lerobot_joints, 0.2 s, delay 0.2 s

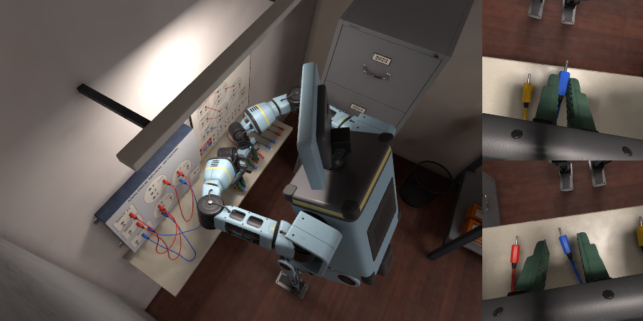R joints 113 18 -106 79 -68 89 52, 458 -95 59, -46 -5 -88, -10 99 0, 34. L joints 112 17 -103 87 -74 85 64, 434 55 60, -39 3 -92, 6 100 0, 11. Torso joints 398. Base. Camera 69 627 1346, 29 -45 -84, -83 -56 1
{"right_j1.pos": 113.3, "right_j2.pos": 18.2, "right_j3.pos": -106.2, "right_j4.pos": 79.1, "right_j5.pos": -68.0, "right_j6.pos": 88.7, "right_j7.pos": 51.9, "right_grip.pos": 31, "left_j1.pos": 111.9, "left_j2.pos": 16.8, "left_j3.pos": -102.6, "left_j4.pos": 86.9, "left_j5.pos": -73.7, "left_j6.pos": 85.2, "left_j7.pos": 64.2, "left_grip.pos": 10, "t1.pos": 397.8, "forward.pos": 0.0, "left.pos": 0.0, "turn_left.pos": 0.0}

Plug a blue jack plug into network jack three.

{"right_j1.pos": 113.4, "right_j2.pos": 17.8, "right_j3.pos": -106.0, "right_j4.pos": 79.0, "right_j5.pos": -67.9, "right_j6.pos": 88.6, "right_j7.pos": 52.4, "right_grip.pos": 31, "left_j1.pos": 113.0, "left_j2.pos": 17.4, "left_j3.pos": -103.7, "left_j4.pos": 87.9, "left_j5.pos": -73.2, "left_j6.pos": 84.5, "left_j7.pos": 63.6, "left_grip.pos": 0, "t1.pos": 396.6, "forward.pos": 0.0, "left.pos": 0.2, "turn_left.pos": 0.0}
